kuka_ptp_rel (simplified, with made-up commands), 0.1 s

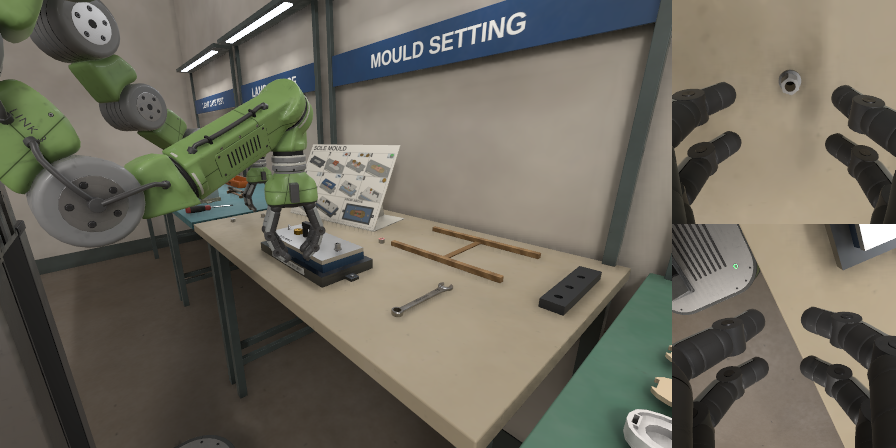R joints -9 -45 62 99 113 156 144, 334 -155 107, 0 0 -100, 93 -37 0, 22, tips 18 -19 147, 18 19 147, -18 19 147, -18 -19 147. L joints 31 33 12 54 137 123 -75, 547 473 51, -1 0 -100, 100 -3 -1, 60, tips 18 38 147, 18 -39 147, -18 -38 147, -18 38 147. Torso joints 762. Base. Camera 62 -655 325, 57 77 -29, 80 -60 -3

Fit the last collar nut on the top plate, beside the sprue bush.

R: GRIP(22.4)
L: PTP_REL {A1 -0.04, A2 0.11, A3 -0.12, A4 -0.16, A5 0.15, A6 -0.26, A7 0.19}
L: GRIP(38.5)
L: SET_thumb({thumb_x 0.0, thumb_y -3.5, thumb_z 0.0})
L: SET_index({index_x 0.0, index_y 3.1, index_z 0.0})
L: SET_middle({middle_x 0.0, middle_y 3.2, middle_z 0.0})
L: SET_ring({ring_x 0.0, ring_y -3.1, ring_z 0.0})
